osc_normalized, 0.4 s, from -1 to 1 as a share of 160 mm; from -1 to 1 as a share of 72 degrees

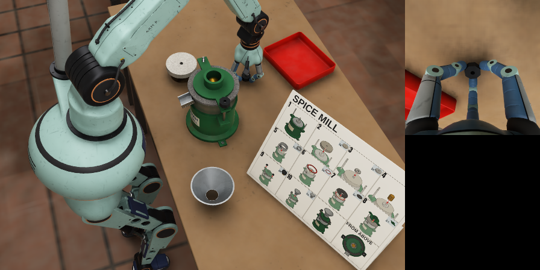R 466 125 19, 0 0 -100, -53 85 0, 28, tips 0 -22 146, 20 12 147, -18 12 146. Base. Camera -63 -894 1275, 20 54 -82, 94 -34 0

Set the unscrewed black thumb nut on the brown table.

[0.000, 0.000, 0.000, 0.000, 0.000, 0.000, 0.43, 0.000, -0.038, 0.002, 0.031, 0.014, 0.001, -0.037, 0.020, 0.001, 0.000, 0.000, 0.000]
